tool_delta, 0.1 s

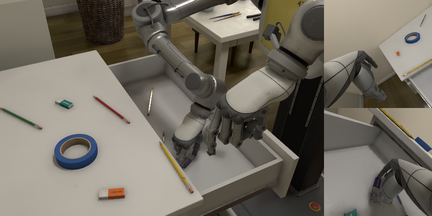R 79 760 721, 0 100 -1, -70 0 -71, 35, tips 13 16 134, 17 86 135, 7 48 68, -11 47 60. L 130 413 439, 0 100 0, 90 0 44, 55, tips 11 -2 134, 16 -100 135, 7 -47 81, -11 -44 71. Camera 777, 0 61 79, 100 0 0

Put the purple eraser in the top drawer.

R499500502500500500485t500508500i500492500m500500500r500500500 L503496503500500501499t500500500i500500500m500500500r500500500
